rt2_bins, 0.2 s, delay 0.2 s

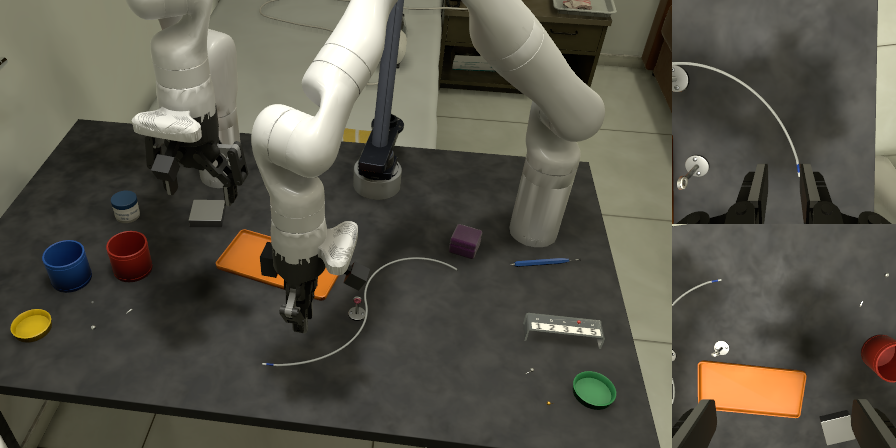R 421 -184 262, 0 0 -100, 0 -100 0, 85. L 490 -7 121, -1 1 -100, 100 3 -1, 22. Camera 1133 216 885, -73 -20 -65, -27 96 1

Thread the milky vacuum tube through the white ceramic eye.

0 128 128 128 128 128 128 0 129 127 105 129 129 153 189
